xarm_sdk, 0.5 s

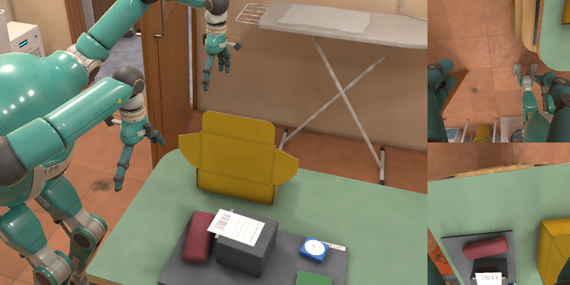R 477 -61 148, 2 1 -100, -6 100 1, 126, tips 0 -98 129, 12 97 132, -12 97 132. L 481 372 193, 0 0 -100, 0 -100 0, 117, tips 0 68 146, 12 -66 147, -12 -66 147. Base. Camera 995 -750 844, -34 73 -59, 90 43 1
right.set_servo_cartesian([477.5, -60.8, 147.8, 179.6, 1.2, -176.7])
right.set_gripper_position(850)
right.move_thumb(0.0, -98.2, 129.1)
right.move_index(11.5, 97.4, 131.9)
right.move_middle(-11.5, 97.4, 131.9)
left.set_servo_cartesian([481.3, 372.1, 193.0, -180.0, 0.0, 0.0])
left.set_gripper_position(789)
left.move_thumb(0.0, 67.8, 145.9)
left.move_index(11.5, -66.4, 147.1)
left.move_middle(-11.5, -66.4, 147.1)
base.move(0.0, 0.0, 0.0)

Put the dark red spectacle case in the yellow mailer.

right.set_servo_cartesian([612.0, -92.4, 106.8, 179.7, 5.7, -167.5])
right.move_thumb(0.0, -92.1, 134.3)
right.move_index(11.5, 91.8, 135.7)
right.move_middle(-11.5, 91.8, 135.7)
left.set_servo_cartesian([481.6, 371.9, 192.9, -180.0, 0.0, 0.0])
left.set_gripper_position(584)
left.move_thumb(0.0, 53.7, 146.0)
left.move_index(11.5, -48.0, 147.0)
left.move_middle(-11.5, -48.0, 147.0)
base.move(0.1, 0.0, 0.0)
